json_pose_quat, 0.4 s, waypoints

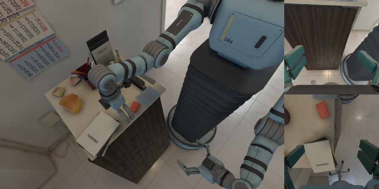R 553 -212 1126, 0 0 -100, 0 100 0, 120. L 447 103 962, -5 -82 -58, -100 2 5, 120. Camera 624 60 1661, -31 -41 -86, -71 70 -8
{"right": {"position": [0.553, -0.212, 1.126], "rotation": [0.000, 0.000, -1.000, 0.000], "gripper": 0.120}, "left": {"position": [0.447, 0.103, 0.962], "rotation": [0.346, 0.629, -0.626, 0.305], "gripper": 0.120}}

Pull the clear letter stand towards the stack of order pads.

{"left": {"position": [0.445, 0.086, 0.964], "rotation": [0.345, 0.598, -0.651, 0.316]}}
